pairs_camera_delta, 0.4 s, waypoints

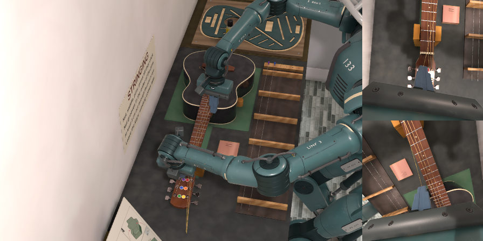R 110 -40 1870, 0 74 67, -92 -26 30, 0. L 4 164 1698, 14 42 89, 93 26 -27, 0. Base. Camera 2086, -2 -73 -69

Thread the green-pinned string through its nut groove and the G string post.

R: position x=-7 y=+12 z=-13 rotation rx=+0.0 ry=-0.3 rz=-0.4 grip=+1 | L: position x=-7 y=+19 z=-7 rotation rx=-0.3 ry=-0.8 rz=-0.2 | base forward=+0 left=+0 turn_left=+0.0
